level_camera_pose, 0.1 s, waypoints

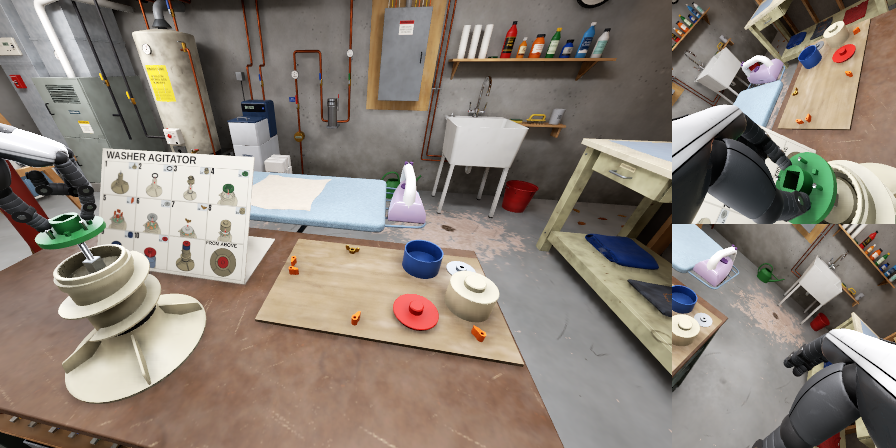R 439 22 68, 0 100 0, 31 0 95, 96, tips 15 -12 123, 21 106 124, 4 106 125. L -368 171 296, 1 100 1, -78 1 -62, 17, tips 14 -24 125, 15 -68 126, 6 -44 63. Base. Head 18 32. Camera 443, 0 53 85, 100 0 0
R610506267500600500531500595096t500500500i500500500m500500500 L408543324501600501422501438017t500500500i500500500m500500500 B500500500 E500500

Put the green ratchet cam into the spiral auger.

L408544324500600500422500438002t502484496i503516495
